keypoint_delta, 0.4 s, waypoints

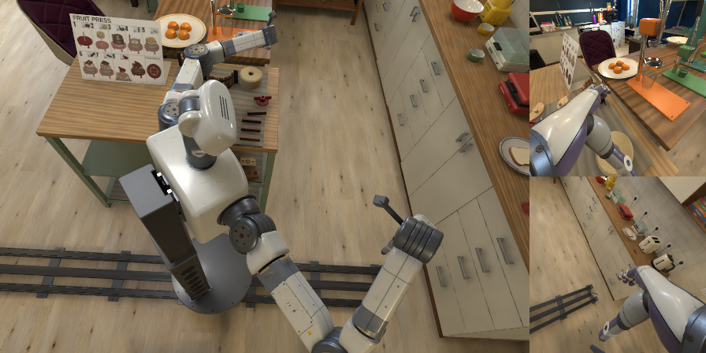R 414 737 270, 0 100 0, 82 0 58, 96, tips 15 -12 123, 21 106 124, 4 106 125, -13 107 122, -28 104 102. L 15 943 1309, 16 83 53, 95 2 -32, 96, tips 15 36 108, 21 -129 108, 4 -129 109, -13 -130 105, -30 -124 84. Base. Camera 2023, 7 86 51, 100 -8 0

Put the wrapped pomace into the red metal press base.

R500500499 L500499499501500500501500500t500500499m500500500r500499499l500500499 B428554447
